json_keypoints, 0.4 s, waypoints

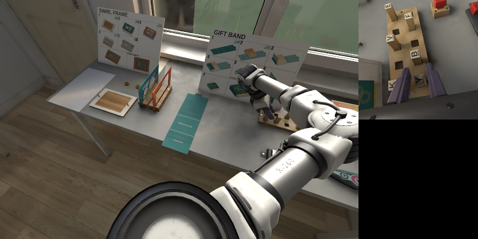R 666 -451 59, -31 -61 -73, -90 44 1, 28. Base. Camera 245 -7 616, 61 -6 -79, -9 -100 0
{"arm": {"points": [702.5, -378.6, 147.4, 687.0, -462.1, 59.3, 644.2, -440.9, 59.7]}, "base": [0.0, 0.0, 0.000]}

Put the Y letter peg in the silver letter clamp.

{"arm": {"points": [702.3, -378.6, 142.3, 674.7, -456.0, 54.3, 656.7, -447.1, 54.4]}, "base": [0.0, -0.2, 0.000]}
